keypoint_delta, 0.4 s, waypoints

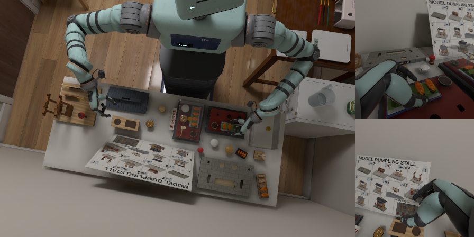R -272 938 169, 62 75 -24, -36 0 -93, 26, tips 13 12 104, 12 66 105, 5 36 62. L 258 1135 117, -70 70 11, 16 1 99, 25, tips 13 -14 104, 13 -65 105, 5 -37 61. Base. Camera 1184, 0 99 14, 100 0 0

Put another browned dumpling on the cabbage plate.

R500500501500501502497500494t500500500i500500500m500500500 L509484495503500506502501498t500500500i500499500m500500500 B500501500
